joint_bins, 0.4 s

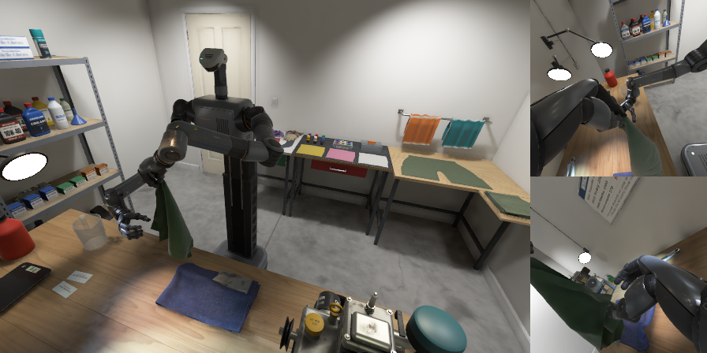R joints 23 15 -2 64 106 -67 -5, 598 -69 252, -28 96 -2, 96 28 1, 42, tips 17 18 124, 26 76 124, 6 76 125, -15 76 121. L joints 63 50 -39 93 109 -78 -14, 567 49 483, -29 -18 -94, -31 95 -9, 0, tips 14 -42 124, 24 -49 125, 6 -53 126, -13 -48 121. Torso joints 855. Base. Camera 1104 692 924, -80 -34 -49, -40 92 2

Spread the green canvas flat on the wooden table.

128 128 128 128 128 128 128 111 128 128 128 128 128 128 128 128 128 128 128 128 128 128 128 128 128 128 128 1 128 128 128 128 128 128 128 128 128 128 128 128 128 128 128 128
